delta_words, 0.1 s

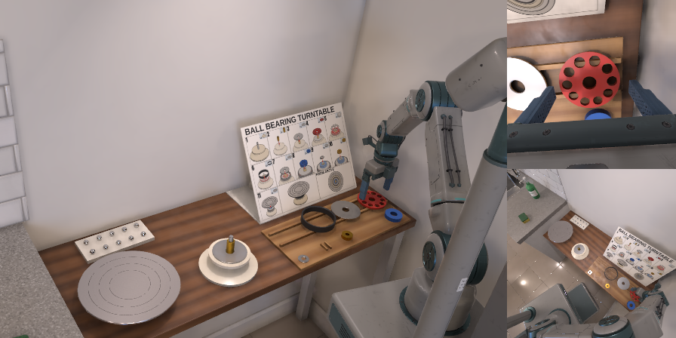R 505 1000 1484, 0 100 1, 81 -1 58, 104. Base. Camera 1060, 6 54 84, 99 -10 0

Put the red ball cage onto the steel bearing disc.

R left 1 down 8 open 3
